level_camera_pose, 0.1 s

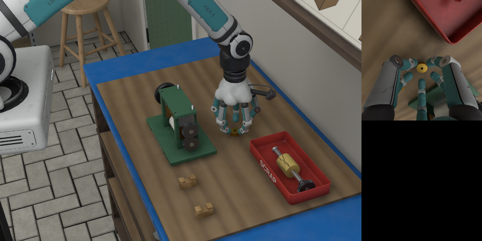R 93 941 1289, 0 100 0, -98 0 -18, 42, tips 0 -29 147, 28 -9 146, 17 23 147, -17 24 147, -28 -9 147. Base. Camera 986, -3 58 81, 100 6 0
R523735572500600500402500482042t500500500i500500500m500500500r500500500l500500500 B500500500

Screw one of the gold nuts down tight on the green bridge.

R523738572500600500402500482030t500506498i491503497m494492497r506492497l509503497
